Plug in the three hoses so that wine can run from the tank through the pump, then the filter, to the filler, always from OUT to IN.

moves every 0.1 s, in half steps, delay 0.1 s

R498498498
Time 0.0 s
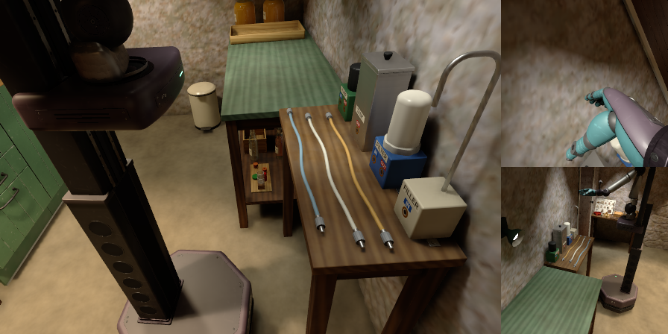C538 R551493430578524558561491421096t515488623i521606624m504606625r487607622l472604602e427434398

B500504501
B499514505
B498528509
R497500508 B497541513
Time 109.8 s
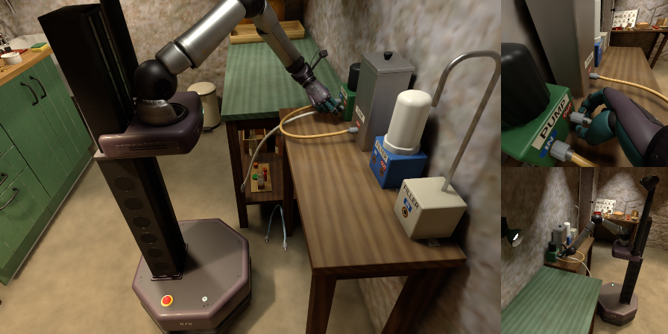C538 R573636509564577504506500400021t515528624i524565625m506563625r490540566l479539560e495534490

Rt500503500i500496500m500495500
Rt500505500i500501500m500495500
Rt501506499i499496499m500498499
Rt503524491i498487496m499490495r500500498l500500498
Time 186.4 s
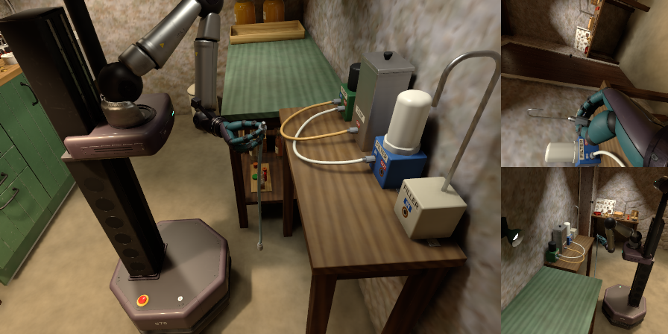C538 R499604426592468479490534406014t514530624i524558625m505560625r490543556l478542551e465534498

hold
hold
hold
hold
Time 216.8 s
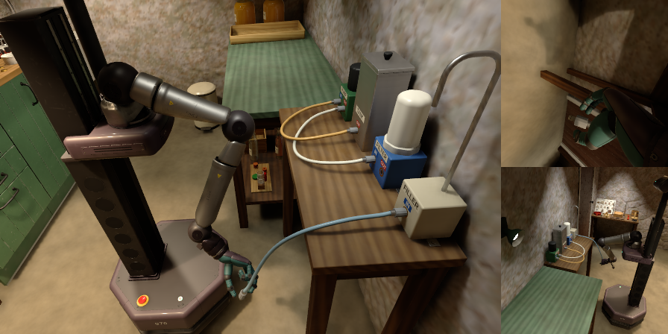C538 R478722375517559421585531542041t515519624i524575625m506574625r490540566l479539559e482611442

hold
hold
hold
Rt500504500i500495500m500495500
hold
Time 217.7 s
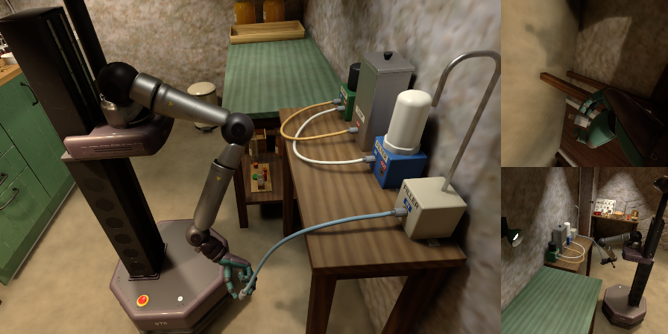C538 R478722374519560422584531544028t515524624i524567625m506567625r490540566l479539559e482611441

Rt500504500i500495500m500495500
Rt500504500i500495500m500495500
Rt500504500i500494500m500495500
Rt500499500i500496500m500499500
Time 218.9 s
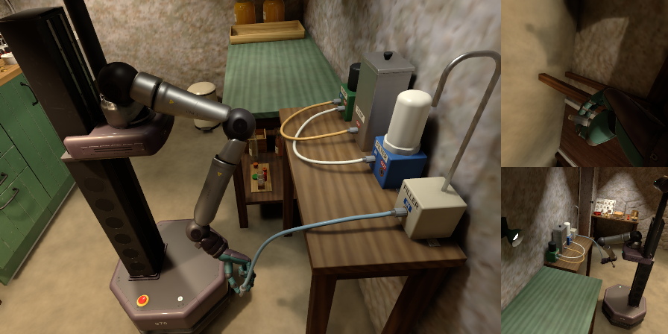C538 R479716378518561423586528542015t516530624i523561626m507560625r490540560l480540555e485604444

R512406557524532480500
R511402559526536478500
R513402559527536476500t502532487r499501498l500501499
R516400558527538476500
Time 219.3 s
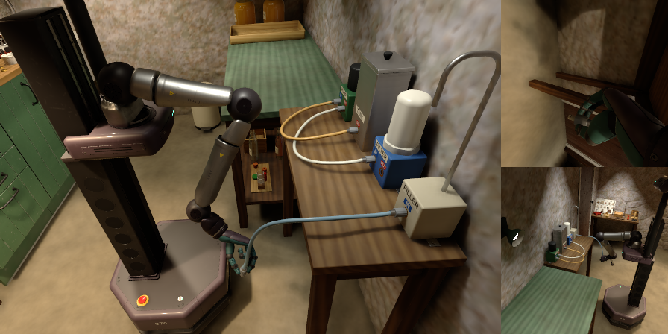C538 R480702387512569429595514529015t516530624i524560625m507560625r491540558l479540553e490587444

R516400556527538476500
R519400552526536478500r500501499l500501499
R519400550526536478500
R521398549526536478500
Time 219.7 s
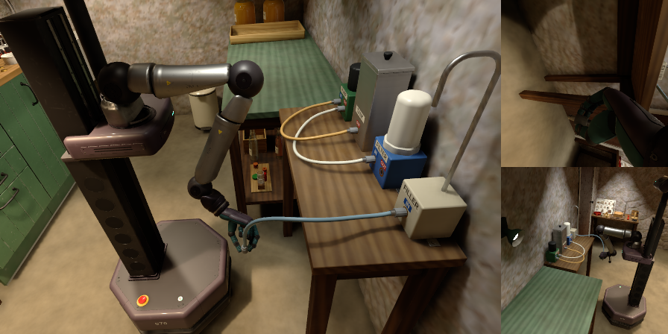C538 R483687397508578438599498510015t516530624i524560625m507560625r490541557l478541552e491567444

R522398547524536478500r500502499
R525396543525536476500
R527396542527536476500
R528396538527538476500
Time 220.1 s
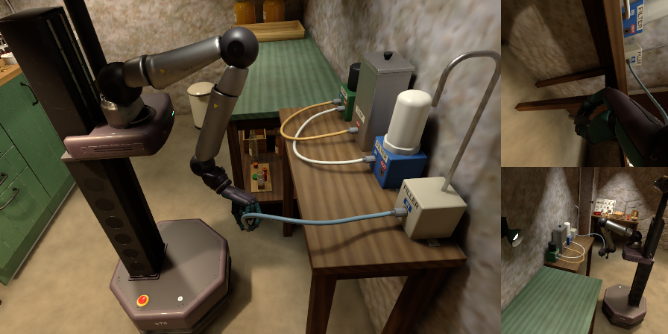C538 R487671404506585448598486489015t516530624i524560625m507560625r490543556l478541551e486546444

R528396536526538478500
R530396534526536478500
R533396533526536478500
R533396533527536476500
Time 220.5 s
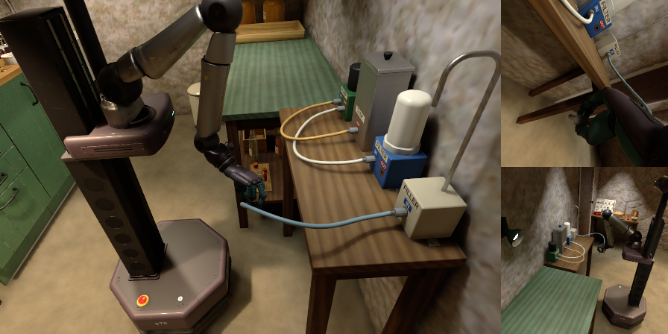C538 R492655411508591459592477467015t516530624i524560625m507560625r490543556l478541551e476525445

R533396531527536476500e404388511
R537396529527536476500e400396514
R542398526526536478500e397410515
R549402523524538478500
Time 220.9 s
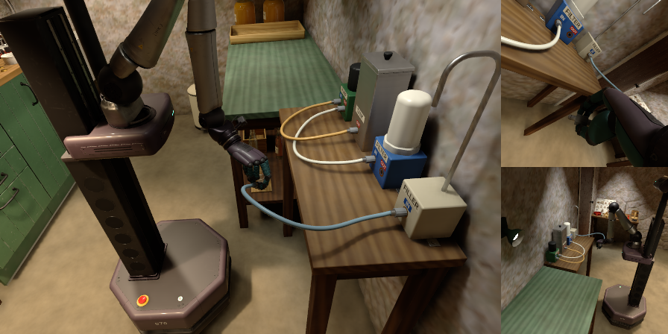C538 R498639416513595471579473446015t515530624i524560625m508560625r490543556l478541551e460507447

R557408521524538478500
R570418515527536476500
R582430509527536476500
R592448499527536476500i497485494m498484492
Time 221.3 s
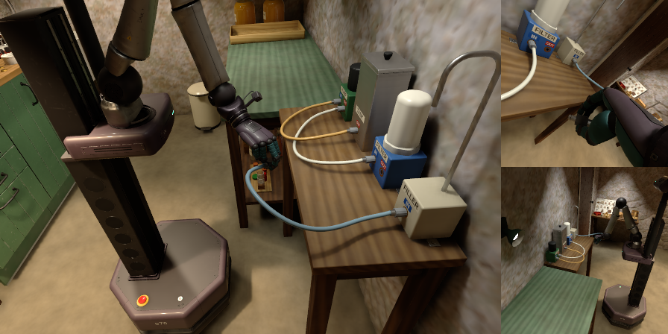C538 R508625419519596482563473427015t515530624i524560625m508560626r490543556l478541551e449499450

R600466490526536478500
R603486481524536478500
R603504472525538476500
R603516470525538476500
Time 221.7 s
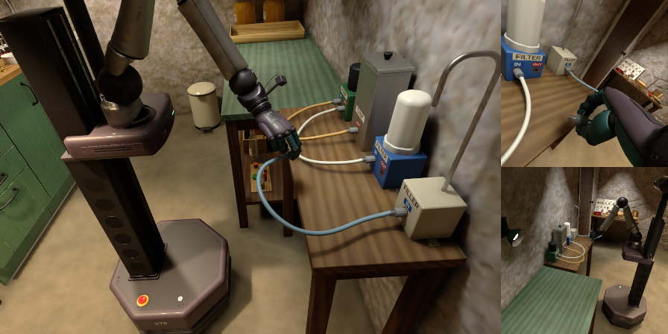C538 R524620418528595491544478413015t515530624i525560625m508560626r490543556l478541551e452501449

R601522470525538476500
R600528474527536476500
R600532478527536476500t505532487m498483491
R599540484527536477500
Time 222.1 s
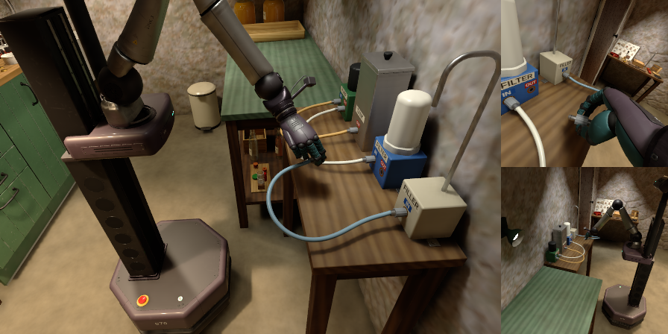C538 R541623414539592497522488403015t515530624i525560625m508560626r490543556l478541551e463510446

R596546487524534478500
R591548493517526485500
R586546496510516490500
R576536498
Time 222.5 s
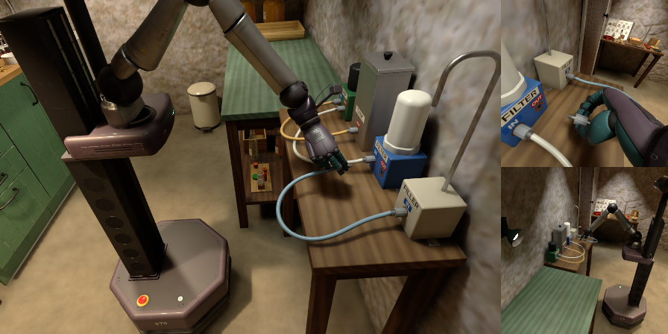C538 R557631413549587501504498400015t517530624i525560625m509560625r490543556l478541551e473521443

R565526498
R553516500
R539508499
R522504500
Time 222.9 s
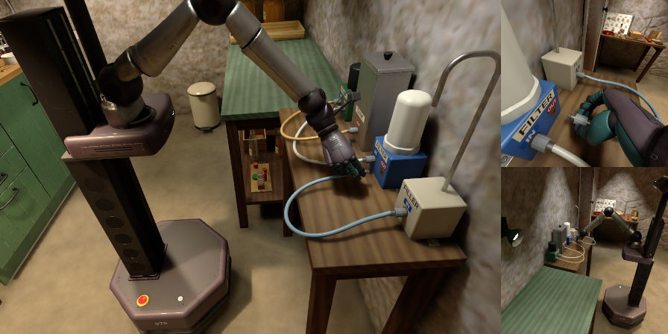C538 R568635413550587501502500400015t517530624i525560625m509559625r490543556l478541551e478529441

R512500500
hold
hold
hold
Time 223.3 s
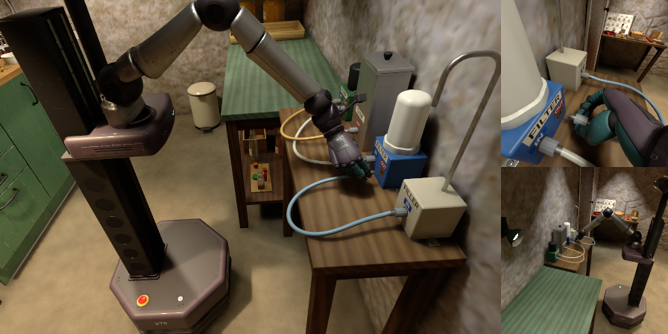C538 R570635413550586501502499400015t518530624i525560625m509559625r490543556l478541551e479530441

hold
hold
R496498499
Rt501532486
hold
R496498499
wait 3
R511496498501496506500
R521496498500494510500
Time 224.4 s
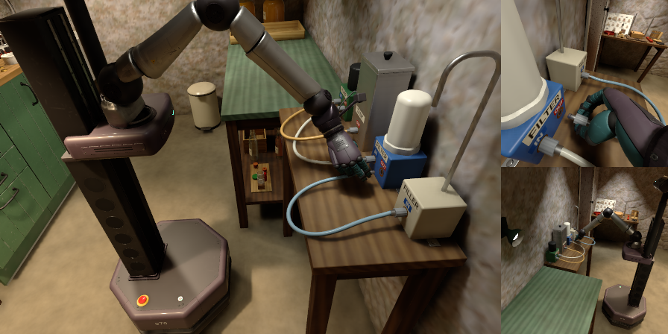C538 R570635413550587501502499400015t518530624i525560625m509559625r490543556l478541551e479530441

R525496497500494510500
R523498496
R519498497
R516496499
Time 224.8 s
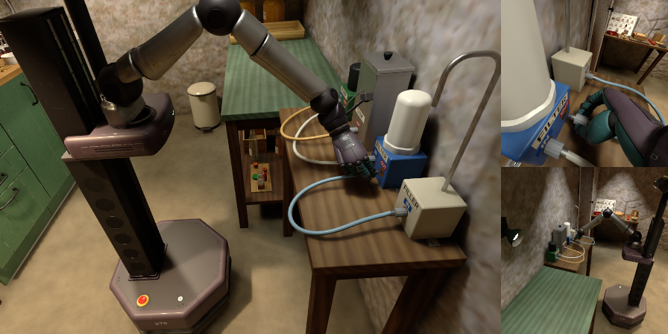C538 R574635413546589502505500400015t518530624i525560625m509559625r490543556l478541551e480533438

R510498500
R506498499
hold
hold
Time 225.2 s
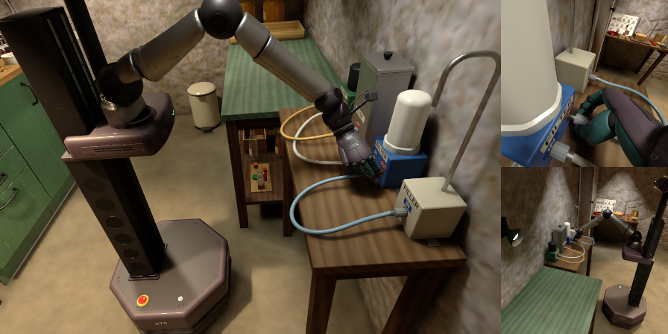C538 R576635413546589502505500400015t518530624i525560625m509559625r490543556l478541551e480534438

hold
Rt500532487i497485495
Rt501537483i496483493m496482489
R504496499t502541479i495481491m496479487
R510496500t502542478i495480491
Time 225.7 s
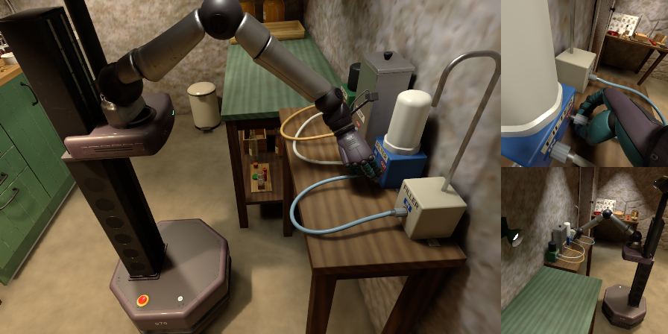C538 R576635413546589502505500400015t517530624i525560625m507559625r490543556l478541551e480534438

R514498501500502500500t503542478m498480488
R516498501i497479491
R514498501500502500500
hold
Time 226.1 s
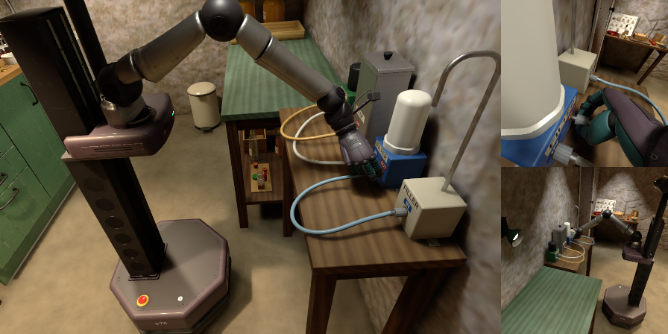C538 R577635412546589502504500400015t514530624i525560625m507560625r490543556l478541551e481536438

Ri495481492
R504498503
hold
hold
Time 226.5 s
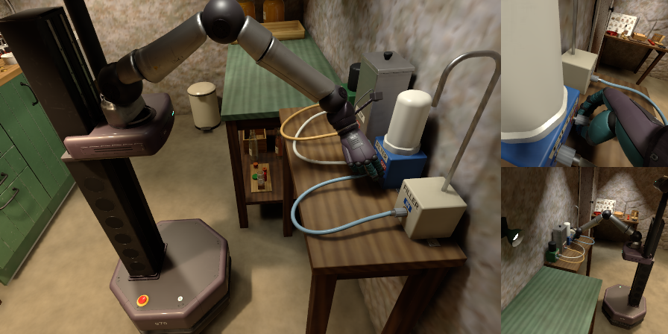C538 R578635413546589501503500400015t514530624i524560625m507560625r490543556l478541551e481536438

R502498500t503523492i498490496m499488494
R500498498t500499500i501500500m500499500
R498498498t500498500i500502500m500502500
R496498497500500498500t500497500i500504500m500504500
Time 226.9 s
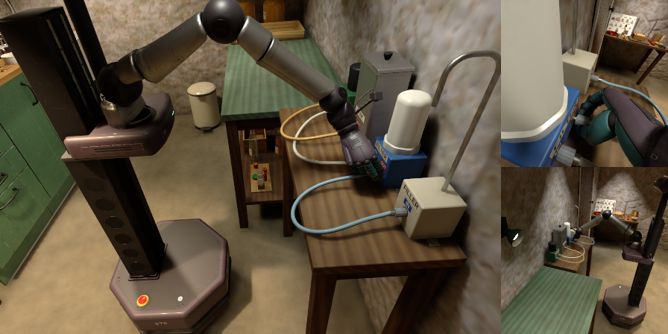C538 R578635413546589501504500400018t514527624i524561625m507560625r490543556l478541551e481536438

R488500500500498488500t500497500i500507500m500508500r500499502l500499501
R480502500500498476500t501498500r500496503l501497503
R473504501500496465500r500499505l500498505
R473506503503496464500t501501500r500499503l500499503
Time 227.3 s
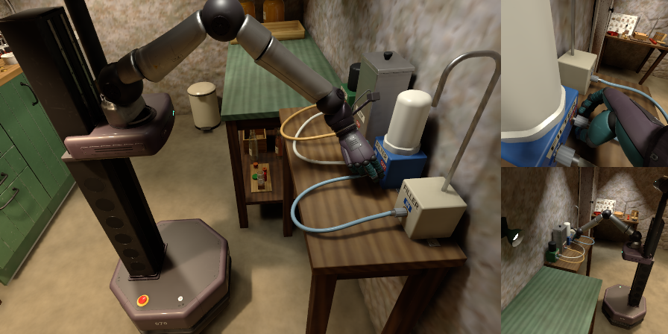C538 R577635412552585502504499400028t514524624i524567625m507568625r490541558l479539553e481533441

R477504502503496472500m499500500r500501505l500500502e497490546
Rl501500502e500496531
Rt500501500r500501503
Rr500500502
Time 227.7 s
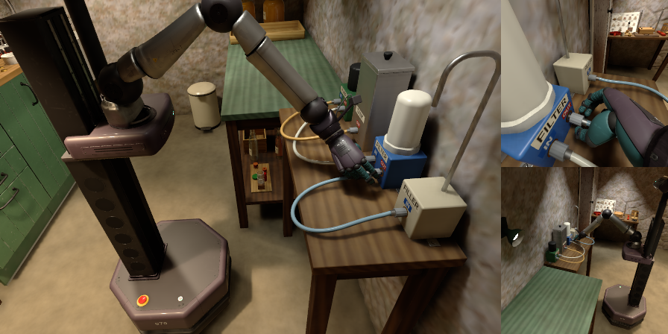C538 R575636413564577504506500400028t515525624i524568625m506568625r490541564l479539557e480532447

Rl500500502
hold
Rt500504500i500496500m500495500r500499501l500500502
hold
Rt500504500i499496500m500495500
